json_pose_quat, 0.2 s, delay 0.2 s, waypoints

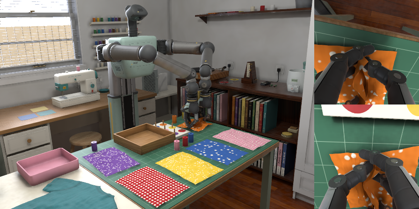R 553 32 29, -2 -1 -100, -99 -12 2, 1, tips 0 2 142, 23 -3 145, 0 21 146, -23 12 146. L 540 171 29, -1 -1 -100, 99 13 -1, 3, tips 0 -1 142, 23 3 145, 0 -22 146, -23 -26 146. Base. Camera 1646 -1204 624, -72 64 -27, 67 74 -4
{"right": {"position": [0.553, 0.032, 0.029], "rotation": [0.008, 0.748, -0.664, -0.004], "gripper": 0.001, "thumb": [0.000, 0.002, 0.142], "index": [0.023, -0.003, 0.145], "middle": [0.000, 0.021, 0.146], "ring": [-0.023, 0.012, 0.146]}, "left": {"position": [0.540, 0.171, 0.029], "rotation": [0.002, -0.660, -0.751, 0.007], "gripper": 0.003, "thumb": [0.000, -0.001, 0.142], "index": [0.023, 0.003, 0.145], "middle": [0.000, -0.022, 0.146], "ring": [-0.023, -0.026, 0.146]}, "base": [0.000, 0.000, 0.000]}

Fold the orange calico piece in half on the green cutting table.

{"right": {"position": [0.559, 0.033, 0.055], "rotation": [0.009, 0.748, -0.664, -0.003], "thumb": [0.000, 0.003, 0.142], "middle": [0.000, 0.020, 0.146], "ring": [-0.023, 0.013, 0.146]}, "left": {"position": [0.545, 0.171, 0.054], "index": [0.023, 0.004, 0.145]}}
